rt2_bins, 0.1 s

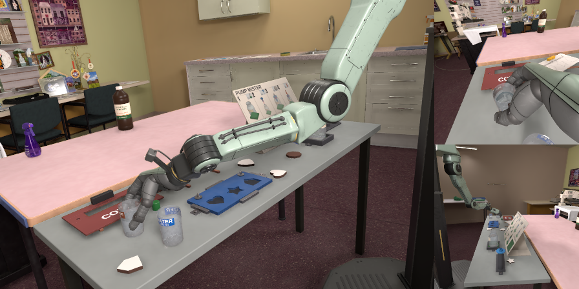R 779 207 52, 58 29 -77, 45 -89 0, 72, tips 20 11 149, 28 102 150, 5 102 150, -16 103 145. Base. Camera 480 940 458, 9 -95 -31, -99 -6 -9

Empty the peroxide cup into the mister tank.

0 128 128 128 128 128 128 97 128 128 128 128 128 128 128 128 128 128 127 128 128 128 128
